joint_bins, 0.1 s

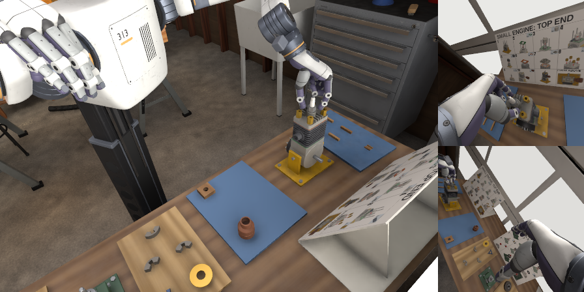R joints 51 117 2 129 -59 86 -145, 292 -344 495, 0 0 -100, 100 0 0, 96, tips 15 -12 123, 21 106 124, 4 106 125, -13 107 122, -28 104 102. L joints 99 36 -101 108 58 -68 94, 586 75 230, 3 -20 -98, -99 -15 0, 17, tips 15 -25 125, 15 -69 126, 6 -43 74, -10 -40 66, -21 -39 60. Torso joints 801. Base. Camera 659 -577 668, -37 65 -67, 91 41 -10

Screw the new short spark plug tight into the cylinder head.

128 128 128 128 128 128 128 255 128 128 128 128 128 128 128 128 128 128 128 128 128 128 128 128 128 128 128 127 127 129 36 128 128 128 128 128 128 128 128 128 128 128 128 128 128 128 128 128 128 128
